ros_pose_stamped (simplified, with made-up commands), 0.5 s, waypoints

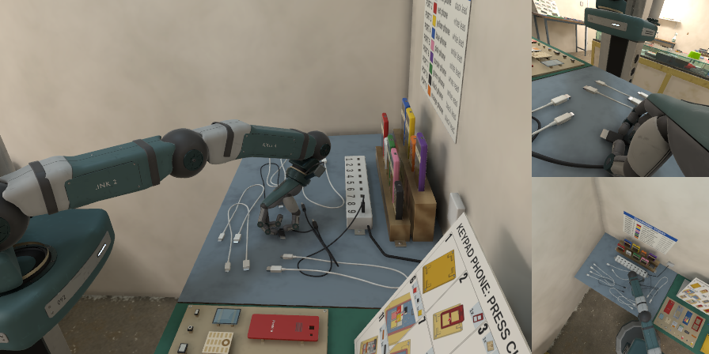R 459 348 -1, 11 -46 -88, -98 -22 0, 5, tips 18 32 102, 18 61 108, 6 43 74. Base. Camera 619 -487 606, -19 87 -46, 98 15 -11
pose: {position: {x: 0.4589, y: 0.3480, z: -0.0011}, orientation: {x: 0.758, y: -0.606, z: 0.189, w: 0.150}}
gripper: {position: 0.0050}
thumb: {thumb_x: 0.0179, thumb_y: 0.0322, thumb_z: 0.1018}
index: {index_x: 0.0180, index_y: 0.0609, index_z: 0.1078}
middle: {middle_x: 0.0062, middle_y: 0.0434, middle_z: 0.0739}
base: {forward: 0.0000, left: 0.0000, turn_left: 0.000}

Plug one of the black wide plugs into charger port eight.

pose: {position: {x: 0.4586, y: 0.3481, z: -0.0051}, orientation: {x: 0.761, y: -0.602, z: 0.190, w: 0.149}}
gripper: {position: 0.0037}
thumb: {thumb_x: 0.0175, thumb_y: 0.0320, thumb_z: 0.1045}
index: {index_x: 0.0191, index_y: 0.0567, index_z: 0.1054}
middle: {middle_x: 0.0062, middle_y: 0.0434, middle_z: 0.0709}
